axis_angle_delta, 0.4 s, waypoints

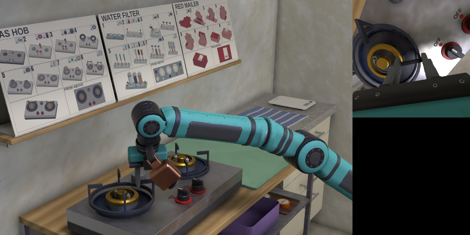R 735 726 154, 16 -18 -97, -74 -67 0, 44. Camera -75 1906 831, 49 -81 -31, -86 -51 0

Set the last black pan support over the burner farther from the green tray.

position: 0.1 -0.1 -0.9; rotation: 0.64 -0.77 -0.01 0.5; gripper: 3.4
